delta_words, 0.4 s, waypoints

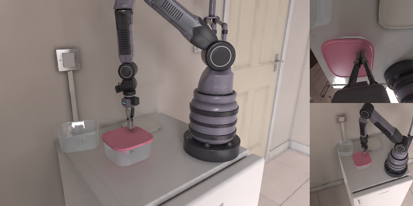R -90 325 769, 1 100 0, 63 -1 77, 0. Camera 1268, 0 30 95, 100 1 0

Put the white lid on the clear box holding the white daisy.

R up 5 cw 1 open 40
